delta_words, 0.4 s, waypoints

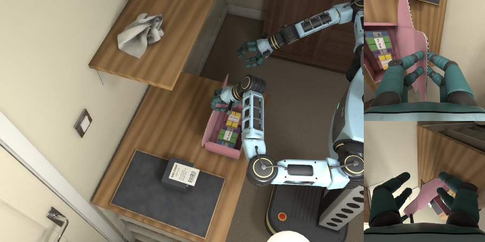R 194 1281 1070, -84 54 -7, 55 83 -13, 54, tips 19 -35 131, 19 35 131, -19 35 131, -19 -35 131. L 56 1222 790, -56 81 20, -75 -59 29, 0, tips 18 7 131, 19 -7 131, -19 -7 130, -19 7 131. Base. Camera 1517, -6 86 50, 100 7 0

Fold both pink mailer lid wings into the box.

R left 2 down 1 tipaway 0 open 1t500500500i500500500m500500500r500500500 L right 13 down 36 near 5 tipaway 8 tipleft 19t500485492i500519491m500516492r500480489 B500500500
